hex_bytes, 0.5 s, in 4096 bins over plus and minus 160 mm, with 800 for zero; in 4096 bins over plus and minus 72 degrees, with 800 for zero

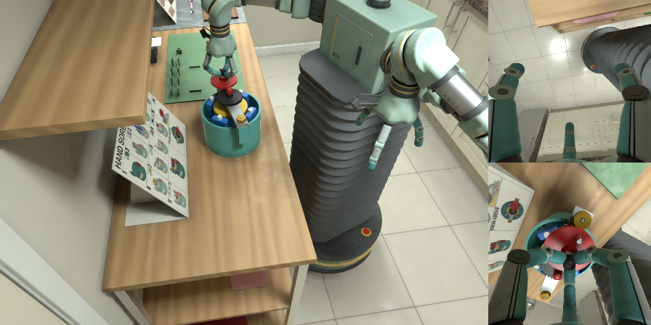R -86 677 988, 0 100 0, 98 0 20, 12, tips 0 -14 131, 12 7 131, -12 7 131. L 312 592 581, 0 100 0, -47 0 88, 142, tips 0 82 147, 71 -41 147, -71 -41 147. Base. Camera 1780, -2 75 66, 100 3 0

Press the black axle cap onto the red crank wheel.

7FA80A87F7F38077FCFFF8008008008008008008008008007FD8047FE800800800000800800800800800800800800800800800800
